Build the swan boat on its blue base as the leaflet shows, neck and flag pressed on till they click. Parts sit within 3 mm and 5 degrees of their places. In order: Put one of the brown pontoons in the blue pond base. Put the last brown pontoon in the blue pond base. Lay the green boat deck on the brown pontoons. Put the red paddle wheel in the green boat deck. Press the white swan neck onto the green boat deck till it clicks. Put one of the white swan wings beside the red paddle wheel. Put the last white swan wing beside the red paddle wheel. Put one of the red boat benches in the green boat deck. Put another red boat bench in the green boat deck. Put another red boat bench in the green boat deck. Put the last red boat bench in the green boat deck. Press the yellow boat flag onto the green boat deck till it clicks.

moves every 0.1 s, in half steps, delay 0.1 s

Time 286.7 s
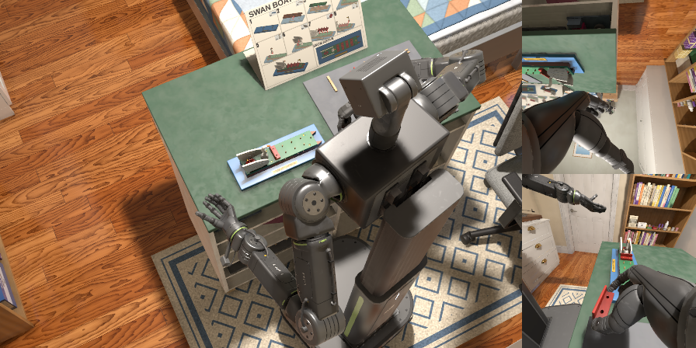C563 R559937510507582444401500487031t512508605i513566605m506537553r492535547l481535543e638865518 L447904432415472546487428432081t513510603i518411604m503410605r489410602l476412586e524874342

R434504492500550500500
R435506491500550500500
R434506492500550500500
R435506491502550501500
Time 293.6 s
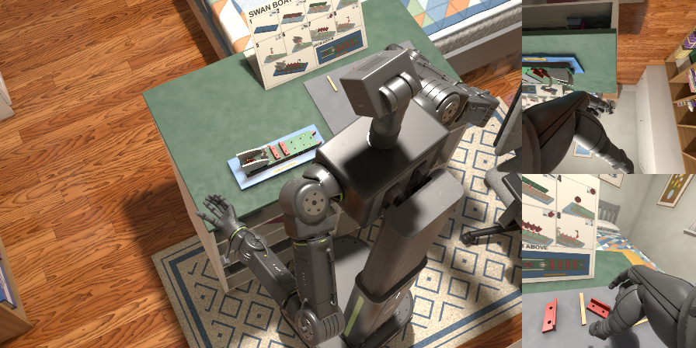C563 R597941585463592514526496597042t513502604i512576605m506536562r491534556l482533550e645879494 L447904432416472546487428432081t513510603i518411604m503410605r489410602l476412586e524874342

R523524526
hold
R502512501
hold
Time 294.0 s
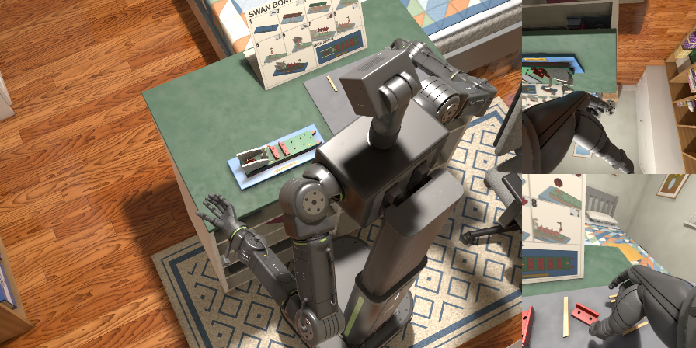C563 R602943590464593510528500596042t513502604i512576605m506536562r491534556l482533550e644876501 L447904432415472546487428432081t513510603i518411604m503410605r489410602l476412586e524874342

hold
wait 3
R497510498
hold
hold
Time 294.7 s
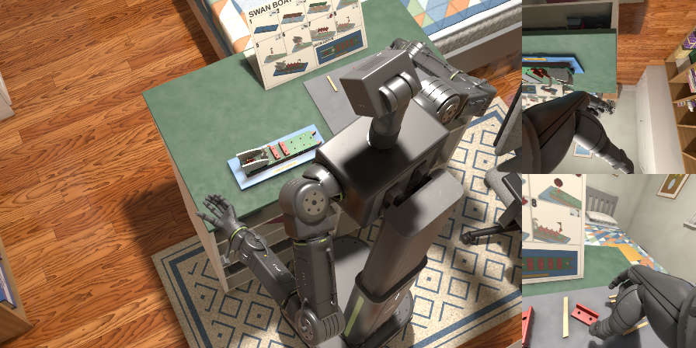C563 R602943590464593511528500596042t513502604i512576605m506536562r491534556l482533550e643876501 L447904432415472546487428432081t513510603i518411604m503410605r489410602l476412586e524874342

hold
hold
R497516500t500505500i500495500
R494522501t500511500i500489500
R489534502t500512500i500489500
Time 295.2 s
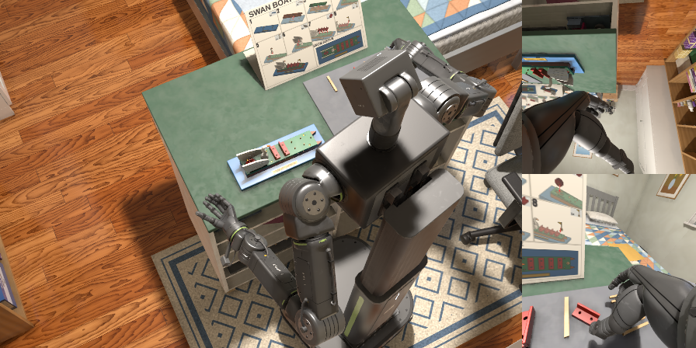C563 R601943591464593511528500596038t513505604i512574605m506536562r491534556l482533550e643876501 L447904432415472546487428432081t513510603i518411604m503410605r489410602l476412586e524874342

R486542502t500510500i500489500
R483548503t500509500i500489500
R485548504t500508500i500494500
R483548503t500501500i500497500
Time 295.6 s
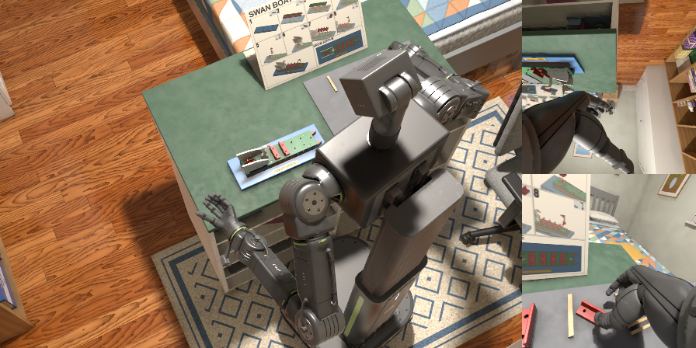C563 R599949591464593510528500596017t513518605i512559606m506536562r491534556l482533550e639879502 L447904432415472546487428432081t513510603i518411604m503410605r489410602l476412586e524874342

R485548504t500503499i501493499r500500499
R486542502t500501500i500497500r501500500
R490534503i500498500
Rt500506499i500495498m500500499r500500499l500500499
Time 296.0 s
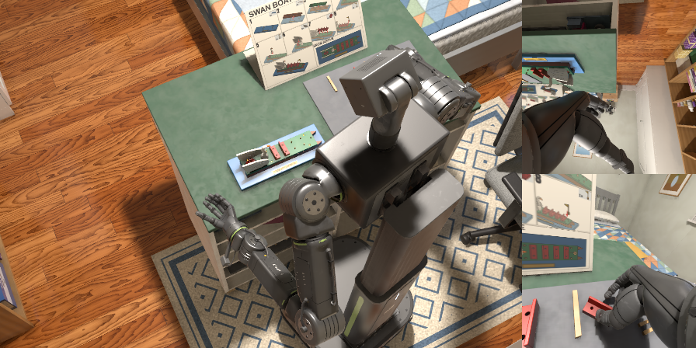C563 R597954592464593511528500596012t513521604i513554605m506536562r492534555l482533550e634882503 L447904432415472546487428432081t513510603i518411604m503410605r489410602l476412586e524874342

Rt500501500i500501500m499500500r499500500l500500501
Rt500501500l500500501
R500510497m500500501r500500501
hold
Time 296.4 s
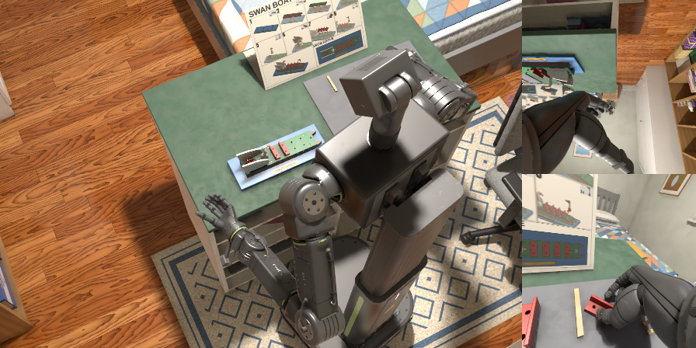C563 R596956592464593511528500596010t513523604i513555605m505536562r491534556l482533550e632883503 L447904432415472546487428432081t513510603i518411604m503410605r489410602l476412586e524874342

hold
Rt500505500i500495500
hold
Ri500495500
Rt500504500i501495500
Rt500504500i501495500
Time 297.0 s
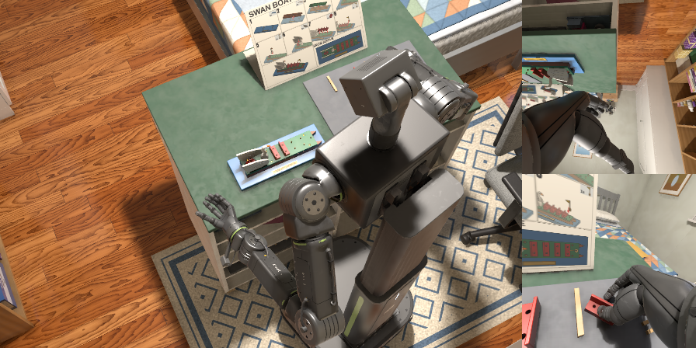C563 R596956592464593511528500596004t513527604i513551605m506536562r492534556l482533550e632883503 L447904432415472546487428432081t513510603i518411604m503410605r489410602l476412586e524874342

Ri501494500
Rt500504500i501494499
Rt499504500
R500498500t500501499i500497499
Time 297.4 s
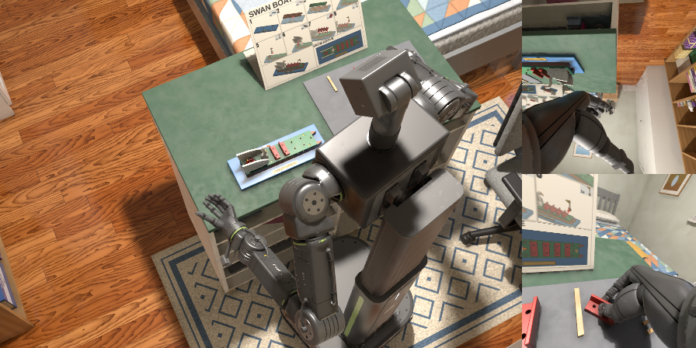C563 R596956592464593511528500596000t513530604i514545606m505536562r492534556l482533550e632883503 L447904432415472546487428432081t513510603i518411604m503410605r489410602l476412586e524874342

R500476500t501506498i501494498m500500499r500500499l500500499
R493452493500494500500t501510496i501489496m500500497r500500497l500500498
R479432478500482500500t502512496i502488495
R462434461500470500500m500500497l501500498
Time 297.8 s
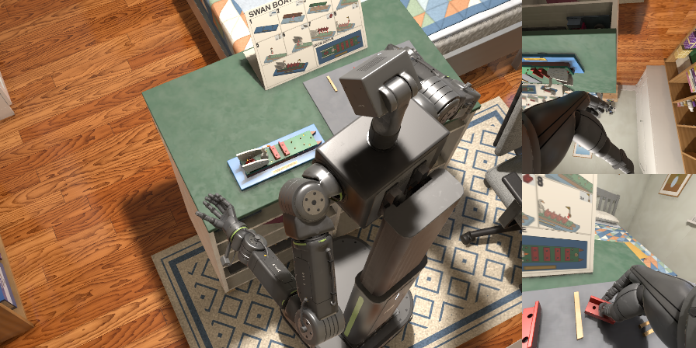C563 R596951592464593511528500596000t513531604i514544605m506536561r492534555l482533549e635881503 L447904432415472546487428432081t513510603i518411604m503410605r489410602l476412586e524874342

R448452448500460500500m500500497r500500498l501500498
R440474440500454500500r500500498e545452513
R438490439499452502500m500500497r500500498l500500498e536454518
R438496439499450502500e528456523
